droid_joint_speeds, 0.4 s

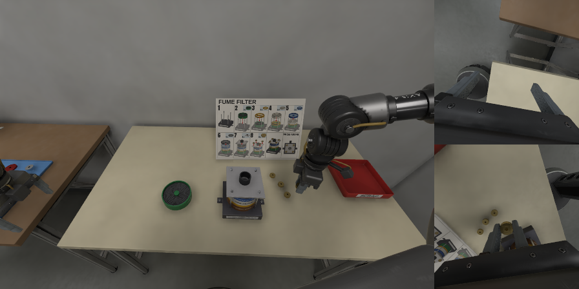R joints 113 58 -128 131 -68 -2 -80, 382 -375 1002, 0 0 -100, -85 52 1, 25. L joints 109 57 -123 96 -72 8 21, 501 470 1013, 0 0 -100, 96 -28 0, 110. Torso joints 820. Base. Camera 129 -19 1520, 70 -17 -69, -24 -97 0

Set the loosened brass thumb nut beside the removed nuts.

[-0.72, 0.08, 0.23, -0.24, 0.15, -0.44, 1.36, 0.89, 0.03, 0.01, 0.00, 0.01, -0.03, 0.01, 0.00, 0.00, -0.014, 0.000, 0.000, 0.000]
